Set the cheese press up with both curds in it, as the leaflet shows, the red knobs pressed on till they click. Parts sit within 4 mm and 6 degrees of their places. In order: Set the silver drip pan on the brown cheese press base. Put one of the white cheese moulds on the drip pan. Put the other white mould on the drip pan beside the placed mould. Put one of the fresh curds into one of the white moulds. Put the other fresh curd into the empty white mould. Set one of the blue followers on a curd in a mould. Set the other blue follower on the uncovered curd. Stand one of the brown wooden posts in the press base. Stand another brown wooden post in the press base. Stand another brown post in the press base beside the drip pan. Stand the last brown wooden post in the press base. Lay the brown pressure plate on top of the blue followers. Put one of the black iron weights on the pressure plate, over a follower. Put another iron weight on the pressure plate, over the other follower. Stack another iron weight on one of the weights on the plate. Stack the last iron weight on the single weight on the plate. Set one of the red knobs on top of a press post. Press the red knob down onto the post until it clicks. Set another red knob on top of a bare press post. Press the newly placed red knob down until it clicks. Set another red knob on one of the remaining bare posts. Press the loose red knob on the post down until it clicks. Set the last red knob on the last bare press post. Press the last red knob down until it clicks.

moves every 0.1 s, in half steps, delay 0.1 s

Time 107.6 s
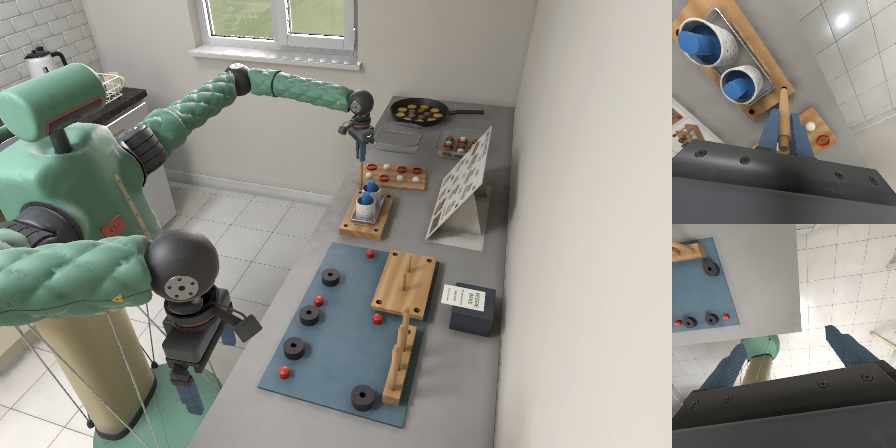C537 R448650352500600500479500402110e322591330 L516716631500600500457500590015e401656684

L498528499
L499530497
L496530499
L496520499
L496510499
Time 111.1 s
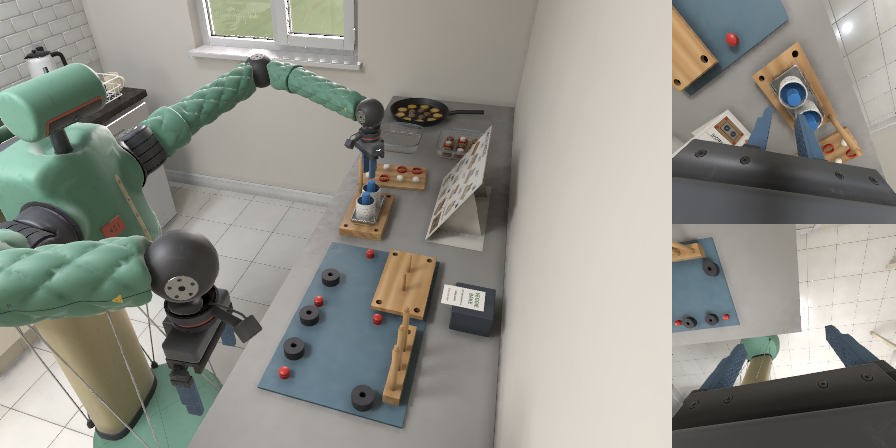C537 R448650352500600500479500402110e322591330 L521705582500600501455500590032e424642668

L507494384
L510492383500498500500
L509494385500496500500e574480417
L510492383498496499503e571478414
L509494387e568480411
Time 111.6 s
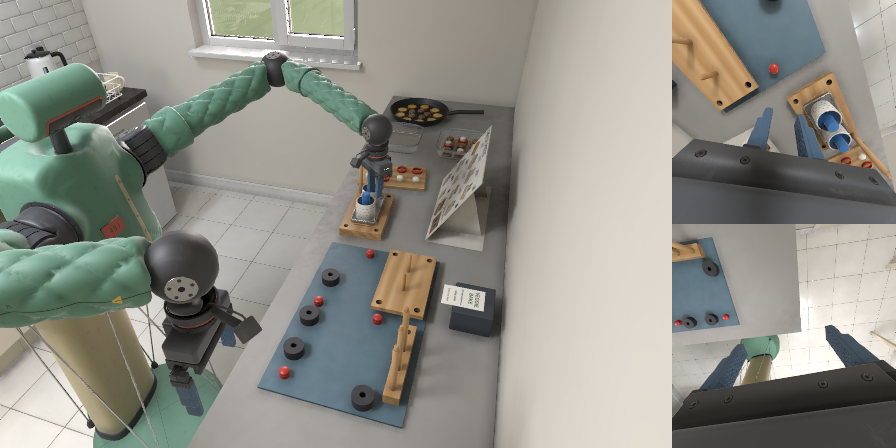C537 R448650352500600500479500402110e322591330 L524704552500600500452500588032e441635651

L509496387500498500500
L509494387
L509494387498498499500e560490402
L509494387498496499500e555490400
L511492387e555494394
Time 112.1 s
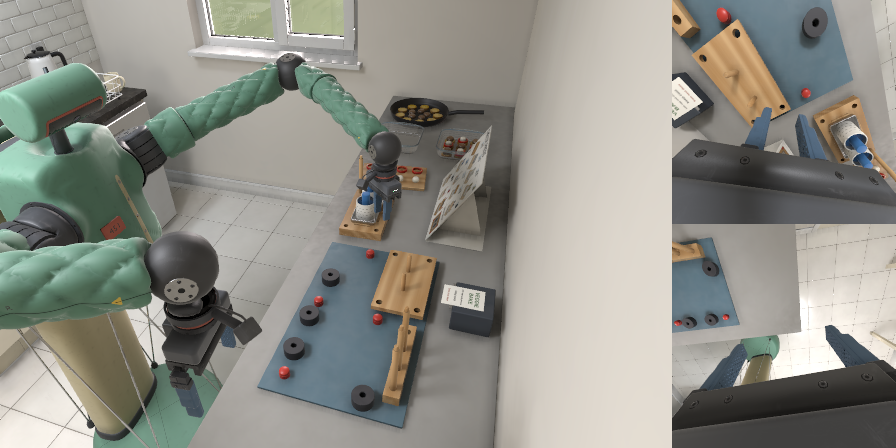C537 R448650352500600500479500402110e322591330 L527703522500600500451500587035e456631630

L508494389e550498395
L508494389499498497500
L510494389499496497500
L511494387
L509494385500498500500e538506376
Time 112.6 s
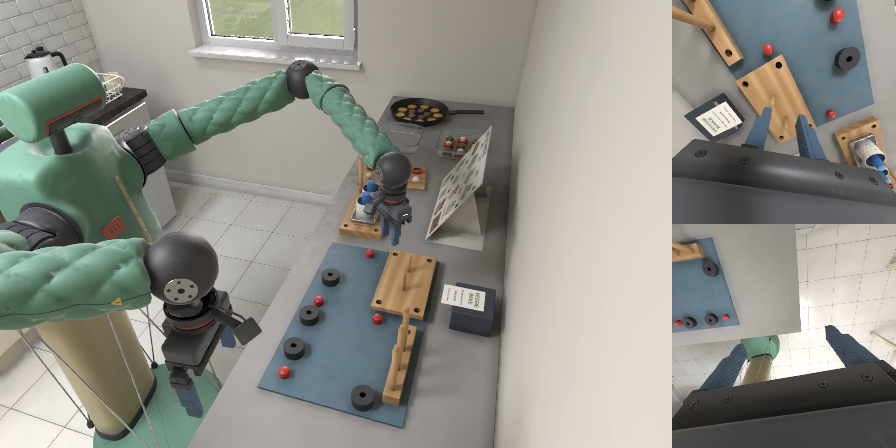C537 R447650352500600500479500402110e322591330 L530702492500600500448500586035e467628605

L509494385500498500500e532504376
L509492385e525506376
L510494389498496499500
L508494389
L509496393
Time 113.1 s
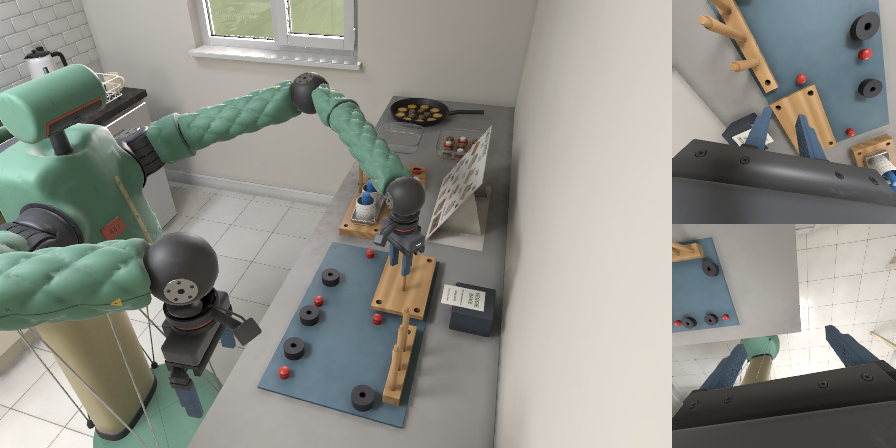C537 R447650352500600500479500402110e321591330 L533701462499600500446500584035e473628577

L508502401
L506514420
L504524451
L501526477
L499520496e502518469
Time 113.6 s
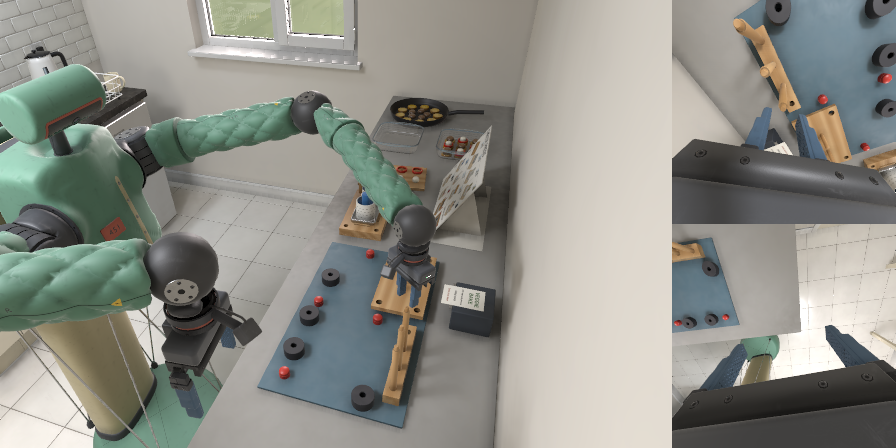C537 R448650352500600500479500402110e322590330 L535705441500600500446500584035e475633554

L497510503e502514475
hold
hold
L497498501
hold
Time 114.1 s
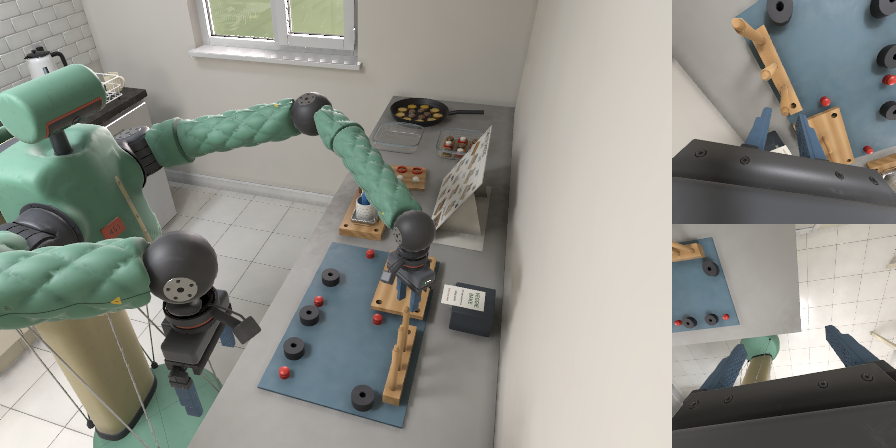C537 R447650352500600500479500402110e321590330 L534707441500600500446500584035e476633553

hold
hold
L498496506
L499498508
L499498508
